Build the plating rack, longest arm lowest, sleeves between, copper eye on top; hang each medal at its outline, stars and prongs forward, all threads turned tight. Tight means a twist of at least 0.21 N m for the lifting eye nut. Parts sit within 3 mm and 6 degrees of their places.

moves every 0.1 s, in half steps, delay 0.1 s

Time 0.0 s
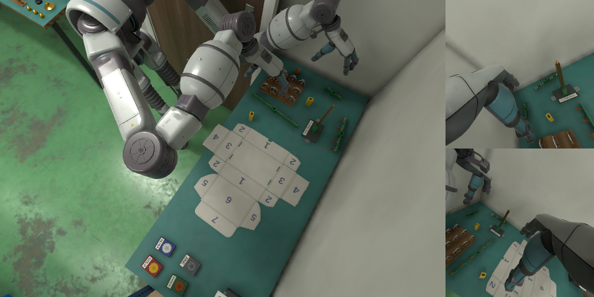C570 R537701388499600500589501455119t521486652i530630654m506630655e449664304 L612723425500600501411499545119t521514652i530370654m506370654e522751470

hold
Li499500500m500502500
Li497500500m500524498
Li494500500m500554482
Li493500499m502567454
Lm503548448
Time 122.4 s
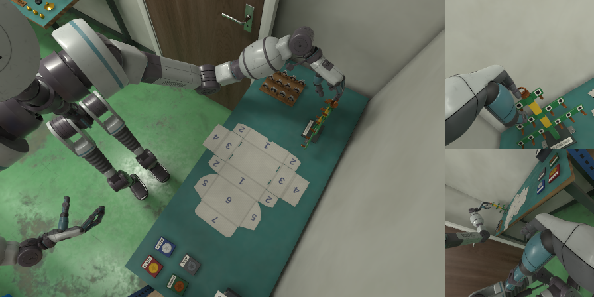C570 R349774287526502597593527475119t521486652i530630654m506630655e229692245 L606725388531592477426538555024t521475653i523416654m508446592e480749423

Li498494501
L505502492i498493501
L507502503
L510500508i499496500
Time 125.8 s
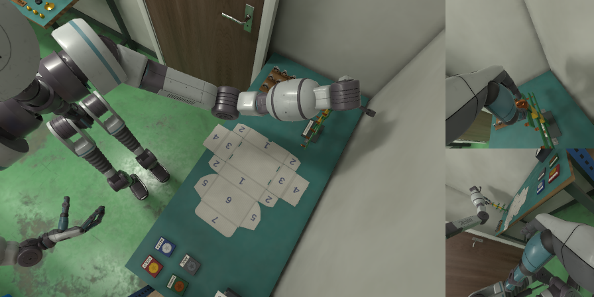C570 R349774287526502597593527475119t521486652i530630654m506630655e229692246 L610722380502600505455505411016t521467653i523417655m509446593e502728380

L498500501500492500500t500496500i500504500
L500500500e499498491
Lt500496500i500504500e499500491
Lt500497500i501504500
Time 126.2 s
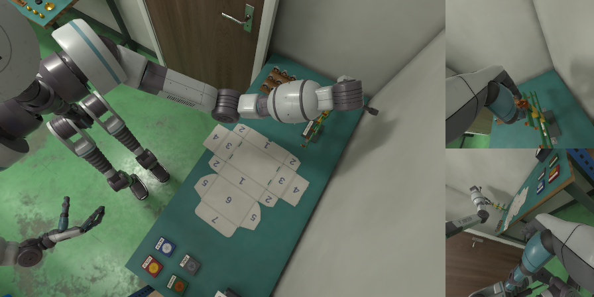C570 R349774287526502597593527475119t521486652i530630654m506630655e229692245 L610722380501600504461504408011t522465653i523420655m509446593e502727377

Lt500497500i501504500
Lt500497500i501504500
Lt500497500i500504500
Lt500497500i500504500
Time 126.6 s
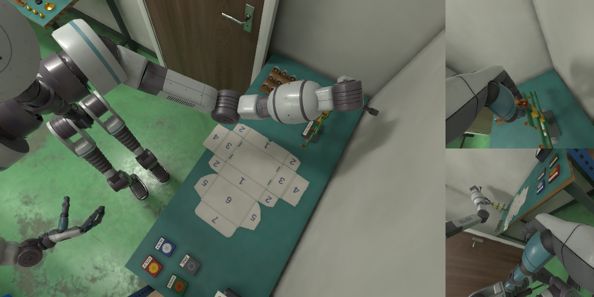C570 R349774287526502597593527475119t521486652i530630654m506630655e229692245 L610722380501600504461504408005t522461653i524425655m509446593e502727376

Lt499497500i500504500
Lt499497500i500504500
Lt500496500i501504500
Lt500496500i500504500
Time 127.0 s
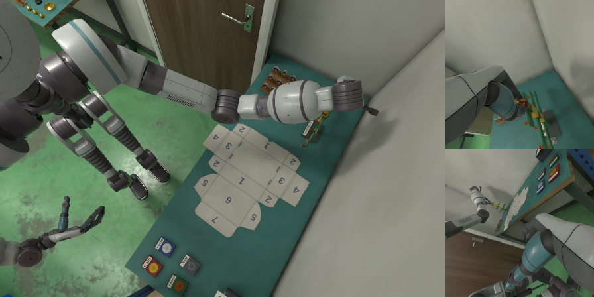C570 R349774287526502597593527475119t521486652i530630654m506630655e229692245 L610722380501600504461504408000t521457653i524430655m509446593e502727376

Lt500496500i500504500
Lt500496500
Lt500496500i500499500
L500500500500502500500t500496500
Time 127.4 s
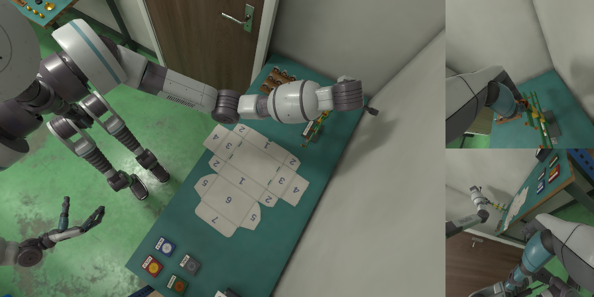C570 R349774287526502597593527475119t521486652i530630654m506630655e229692245 L610722380501600504461504408000t521453653i525433655m509446593e502727376

L500500500500512500500t500499500i501504499e491510494
L500500500500526500500t501494498i502510497m500500497e484522489
L498500501500548500500m500501496
L498502501500566500500
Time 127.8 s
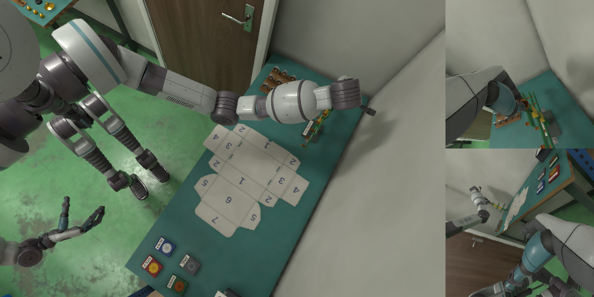C570 R349774287526502597593527475119t521486652i530630654m506630655e229692245 L610722380502600504453504412000t522451653i525433655m509446592e501729375

L499500503499578498500t500492497i502511496m500500496
L499500503499584498500t500490496i502513496m500500496
L498500501499584498500t500488496i502514496m500500496e483526567
L500500500497582499500t500486495i502517494m500500496
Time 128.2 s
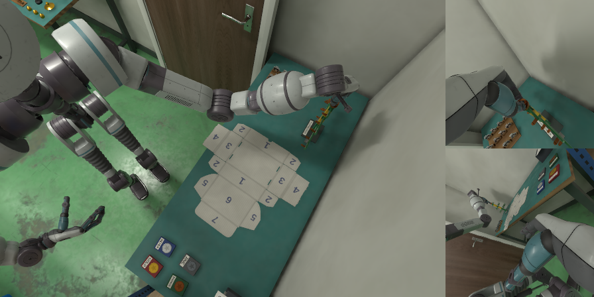C570 R349774287526502597593527475119t521486652i530630654m506630655e229692245 L610722381504600503414505449000t523450653i526434655m509446587e496737385

L500500500497584499500t500485494i503520492m500500496e495504564
L498500501497586499500m500500496
L497498499497586499500m500500497
L497498499496586500500m500499497
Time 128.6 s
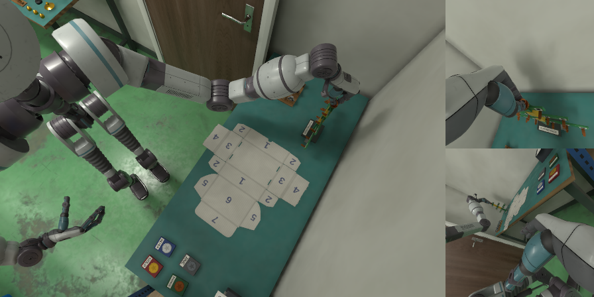C570 R349774287526502597593527475119t521486652i530630654m506630655e229692245 L610722381505600501400505507000t523449652i525434655m509446582e495739398

L499498498497588502500
L499498498498588501500
L496498498497584499500t497486495m500499499e532446520
L496498498497580499500
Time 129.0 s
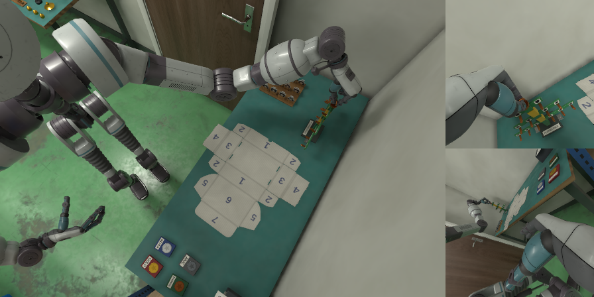C570 R349774287526502597593527475119t521486652i530630654m506630655e229692246 L611722381503600498423504563000t525450652i525433655m509445579e499731407

L496498498498562501500
L493498497498542501500
L493498497498524501500
L492498498t493485494i504521492
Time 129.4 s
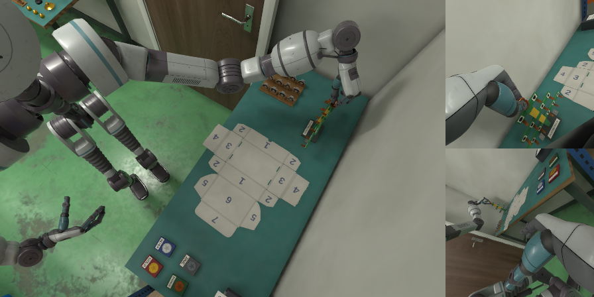C570 R350774287526502597593527475119t521486652i530630654m506630655e229692246 L611722381503600495457505590000t527450653i525433656m509444578e504721409

hold
hold
Lt495492497i501512496
Lt500499500i499501500
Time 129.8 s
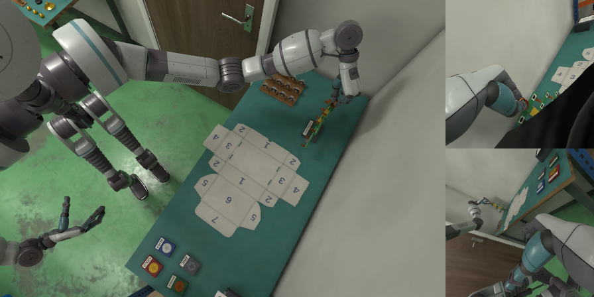C570 R350774287526502597593527475119t521486652i530630654m506630655e229692246 L611722381502600495460506592000t527450653i526432656m509444578e505719409

Lt500501500i499500500
Li500500499
Lt500501500i500500499
Lt500502500i500497500
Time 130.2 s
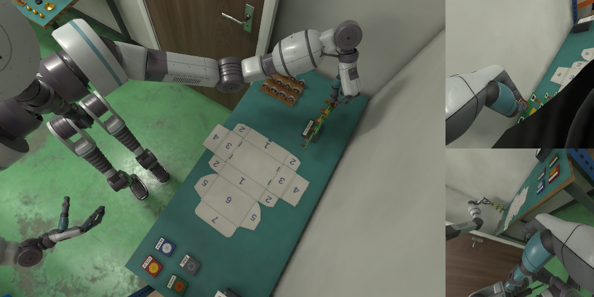C570 R349774287526502597593527475119t521486652i530630654m506630655e229692246 L611722380502600495461506592000t527451653i524429657m509444578e505720409

Lt500505500i500494500
Lt497511500i499488499m500501506
Lt496512500i499486496m500500507
Lt495511500i498482496m500500507
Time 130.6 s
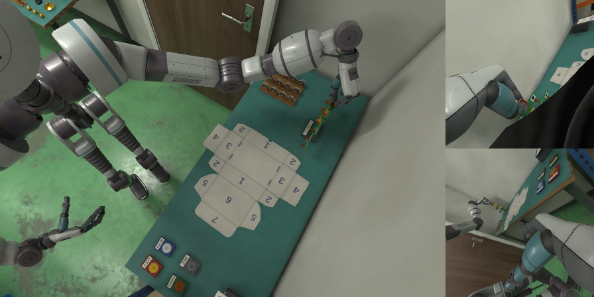C570 R349774287526502597593527475119t521486652i530630654m506630655e229692246 L611722380502600495461506592001t527456653i524425657m509445580e505720409

Lt497506500i499495498m500500505
Lt498502500i500502501m500500506
Lm500501506
hold
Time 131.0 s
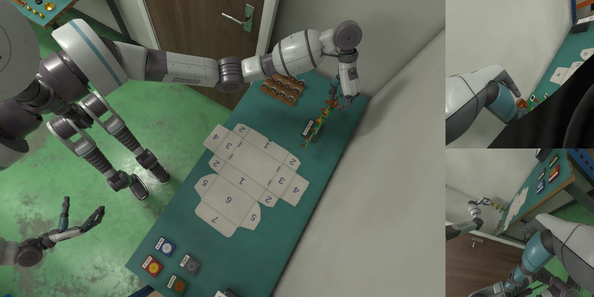C570 R349774287526502597593527475119t521486652i530630654m506630655e229692246 L610722380502600495461505592017t522466653i522414654m509445588e505720409

Li500502500
hold
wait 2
L500488500
L500474500
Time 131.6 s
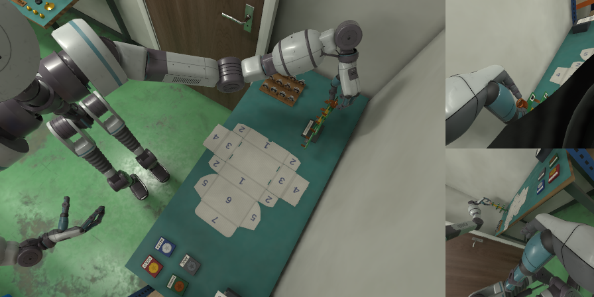C570 R349774287526502597593527475119t521486652i530630654m506630655e229692246 L610721380502600495461505592014t522466653i523418655m509446592e505720409

L500462504500496500500
L499466510501490502500
L500490523501480502500
L502520537499468503500
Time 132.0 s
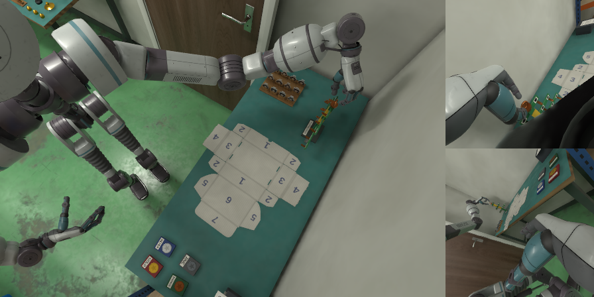C570 R349774287526502597593527475119t521486652i530630654m506630655e229692246 L610715382501600495457505590014t522466653i523418655m509446592e506717409

L502550553500456504500e467556516
L501566563500446504500e457568515
L497576570502440503500e451574516
L493572572502438503500e448572516
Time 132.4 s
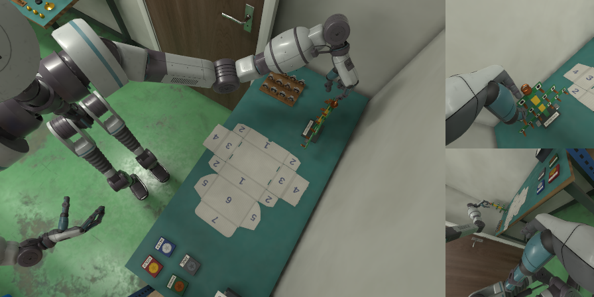C570 R349774287526502597593527475119t521486652i530630654m506630655e229692246 L610725393500600495429503570014t522466653i523417655m509446592e500727413

L486572572502438503500e448570511
L479572569502438503500e445568506
L471568570504438502500e442568501
L462566571504438502500
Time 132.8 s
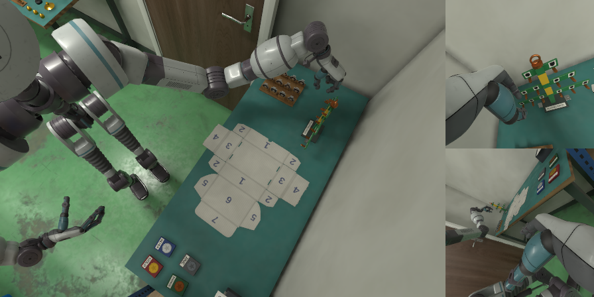C570 R349774287526502597593527475119t521486652i530630654m506630655e229692245 L607740408500600495405501532014t522466653i523418655m509446592e489742415

L454566571504438502500
L450562571504438502500
L443562571507438503500
L439562569507440503500
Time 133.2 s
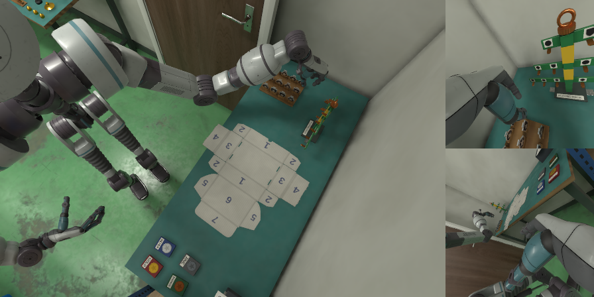C570 R349774287526502597593527475119t521486652i530630654m506630655e229692245 L597753424500600496401500487014t522466653i523418655m509446592e476755414

L436560568504440502500
L438556567504440502500
L444552558504448502500
L454544547506456501500
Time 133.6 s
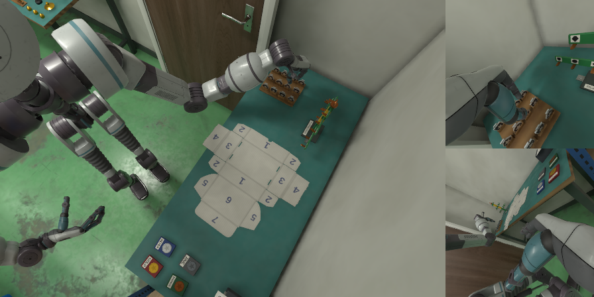C570 R349774287526502597593527475119t521486652i530630654m506630655e229692245 L584765438501600498416499446014t522466653i523418655m509446592e464765410

L467532534504468502500
L479520520504480502500
L491508508
L497504502
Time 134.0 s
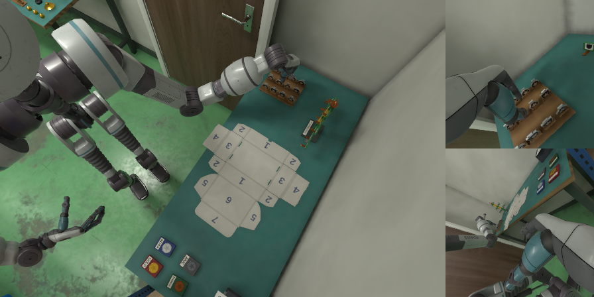C570 R349774287526502597593527475119t521486652i530630654m506630655e229692245 L578771444501600500428500430014t522466653i523418655m509446592e458769407

hold
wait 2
Lt500502501i500495501m500500502
Lt499520503i500482500m499494515
Lt498545498i498447490m497467540
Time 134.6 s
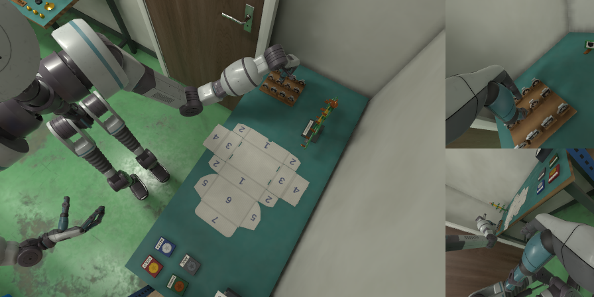C570 R349774287526502597593527475119t521486652i530630654m506630655e229692245 L578771445500600500428500430015t522467653i523417655m509446593e458769407

Lt499564484i503437481m495427542
Lt500557476i507446478m498407523
Lt500533481m500427500
Lt501515487i505487491
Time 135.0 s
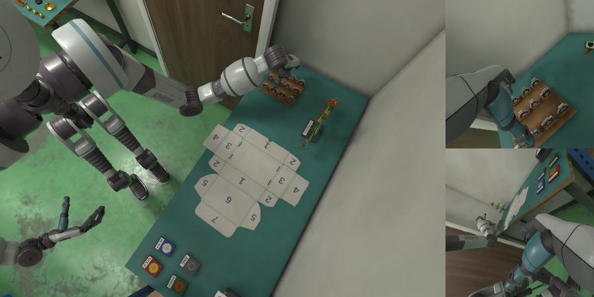C570 R349774287526502597593527475119t521486652i530630654m506630655e229692245 L578771445500600500428500430119t521530643i525353639m504379641e458769407

Lm501486494
hold
L500506500500496500500t500496502i500504505m500503504
L500518500500490500500t500493507i500508508m500508508
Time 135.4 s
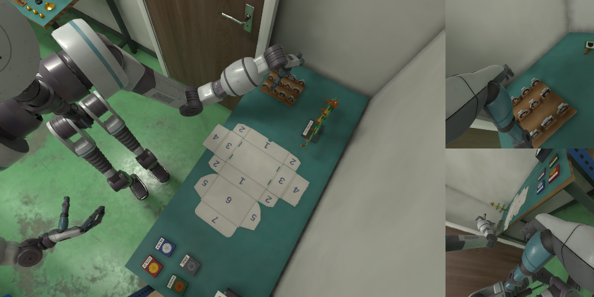C570 R349774287526502597593527475119t521486652i530630654m506630655e229692245 L578771445500600500428500430119t522544631i530340630m506340632e458769407

L501536497500482500500t500489510i500511510m500511510
L498550497500474500500t500493507i500507506m500506505
L498554497500474500500i500506504m500506504
L499550498500478500500t500498501i500503502
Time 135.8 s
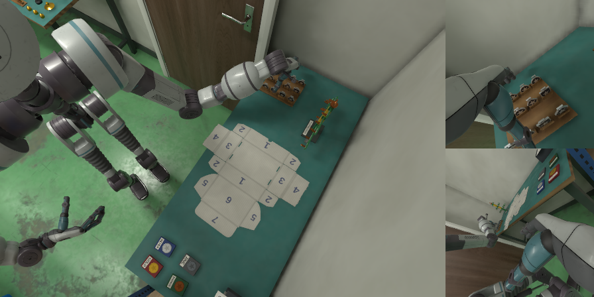C570 R349774287526502597593527475119t521486652i530630654m506630655e229692246 L578778444500600500437500422119t521535639i530350640m506350641e457770403

L500540500501486502500
L500532500t500498501i500501501
L500520500502498499500t500498501
hold
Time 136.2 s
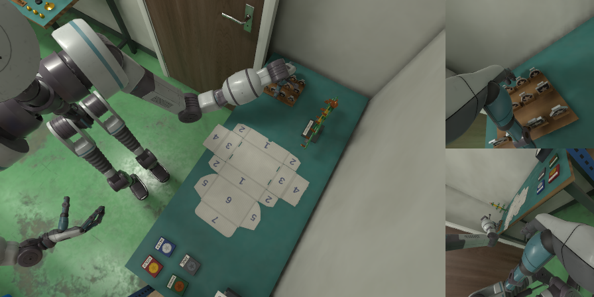C570 R349774287526502597593527475119t521486652i530630654m506630655e229692245 L578787444499600500446499416119t522532641i530353642m506353643e457771400

Li500503502m500501501
Lt500501499i500500501m500500501
Lt500497502i500503503m500503503
Lt500495503i500505504m500504504
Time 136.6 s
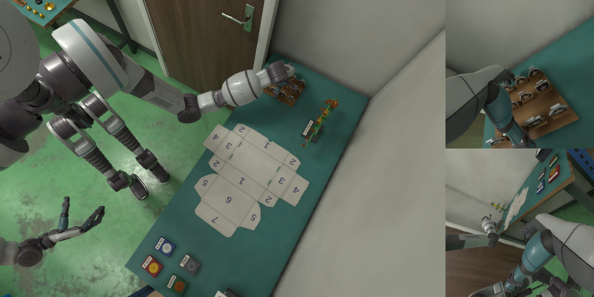C570 R349774287526502597593527475119t521486652i530630654m506630655e229692245 L577788444500600500447500415119t522531641i530355644m506354644e456771399

Li500507505m500505504
Lt500497502i500507504m500506503
Lt500498501i500508504m500506503
Lt500498502i500507504m500506503
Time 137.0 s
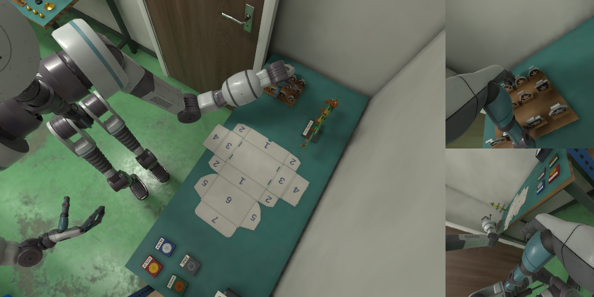C570 R349774287526502597593527475119t521486652i530630654m506630655e229692245 L577788444500600500447500415119t522526645i530362649m506360649e456771400

Lt500497502i500505503m500504503
Lt500497502i500500499m500504503
Lt500495503i500500499m500504503
Lt500495503m500505502
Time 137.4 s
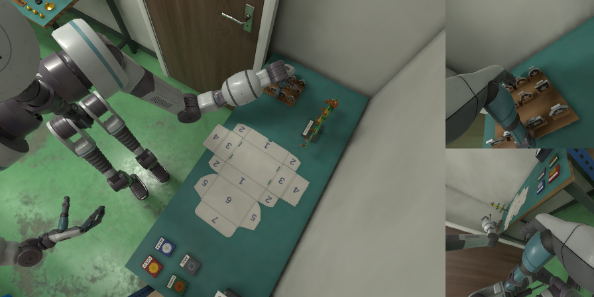C570 R349774287526502597593527475119t521486652i530630654m506630655e229692245 L578788444500600500447500415119t521523647i530366651m506365652e456771400

Lt500495503i500499500m500501500
Lt500494503
Lt500495503
Lt500494502
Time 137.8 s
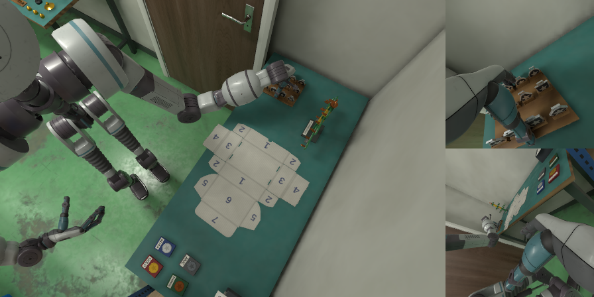C570 R349774287526502597593527475119t521486652i530630654m506630655e229692245 L578788444500600500447500415119t521517650i530364650m506366653e456771400

Lt500491502i500507502m500505501
Lt500483504i500513504m500509501
Lt500476505i500517505m500512502
hold
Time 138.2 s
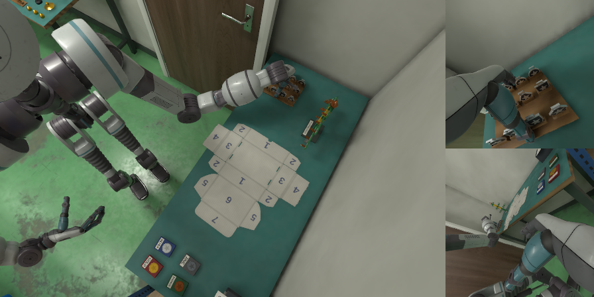C570 R349774287526502597593527475119t521486652i530630654m506630655e229692245 L577788444500600500447500415119t521514651i530367651m506367653e456771400

hold
hold
L500494500
L500486500500502500500
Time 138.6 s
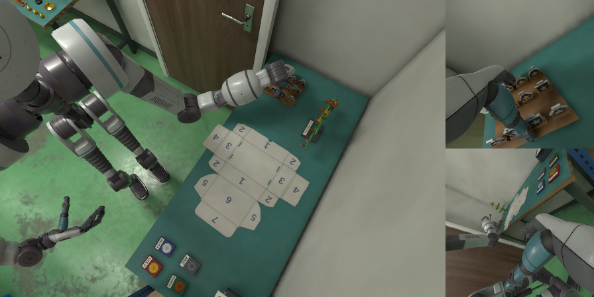C570 R349774287526502597593527475119t521486652i530630654m506630655e229692245 L577788444500600500447500415119t521514652i530367652m506367653e456771400

L501482502500516500500
L501482502500532500500
L499488503500546500500
L499490503500556500500
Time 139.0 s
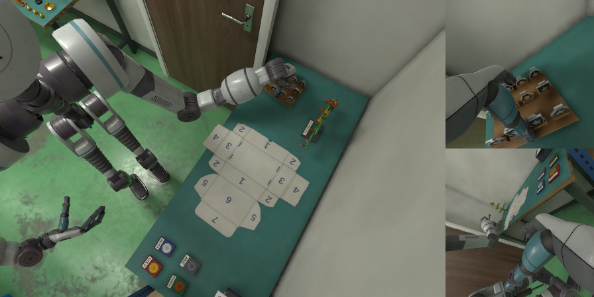C570 R350774287526502597593527475119t521486652i530630654m506630655e229692245 L578786444500600500437500422119t521514652i530368652m506367653e455772402

L499492503500560500500
L501494502499562498500
L501494502497560499500
L499494503497558499500
